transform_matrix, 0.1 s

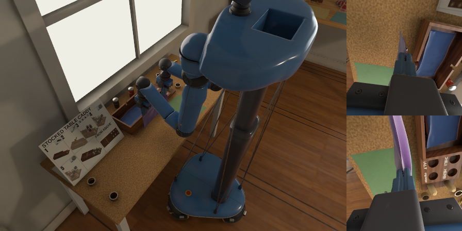R 426 -45 975, 7 0 -100, 100 0 7, 2. L 425 160 975, 6 0 -100, 100 0 6, 2. Base. Camera -267 911 2050, 37 -57 -74, -83 -55 1
right matrix: 0.004 0.998 0.066 0.426 1.000 -0.004 0.000 -0.045 0.000 0.066 -0.998 0.975; gripper: 0.002
left matrix: -0.005 0.998 0.062 0.425 1.000 0.005 0.000 0.160 -0.001 0.062 -0.998 0.975; gripper: 0.002
base: 0.000 0.000 0.000

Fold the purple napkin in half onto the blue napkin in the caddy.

right matrix: 0.004 0.997 0.076 0.444 1.000 -0.004 -0.001 -0.044 -0.001 0.076 -0.997 0.976; gripper: 0.000
left matrix: -0.005 0.997 0.072 0.443 1.000 0.005 -0.002 0.161 -0.002 0.072 -0.997 0.975; gripper: 0.000
